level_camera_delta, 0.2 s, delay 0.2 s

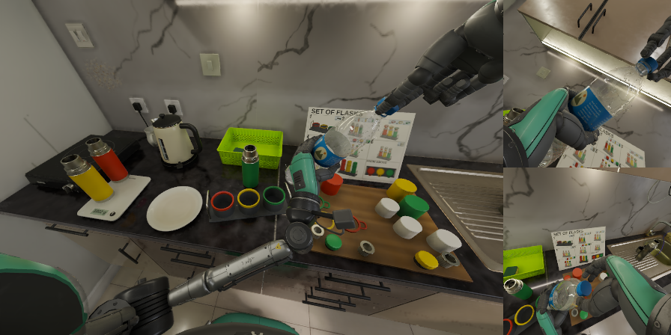R 227 107 274, -35 90 27, 75 10 65, 39, tips 15 20 124, 23 73 125, 6 73 125, -10 40 62, -22 40 56. L 189 250 335, 76 0 65, 54 56 -63, 38, tips 19 -21 123, 20 -78 124, 3 -70 128, -13 -73 121, -28 -77 109. Base. Head 10 40. Camera 552, 0 67 74, 100 1 0

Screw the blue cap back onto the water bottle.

R500500499535412474501t500500500i501500500m500500500r500500503l501499503 L500500500500500500485t501457484i500517498m502521491r500505499l501503500 B500500500
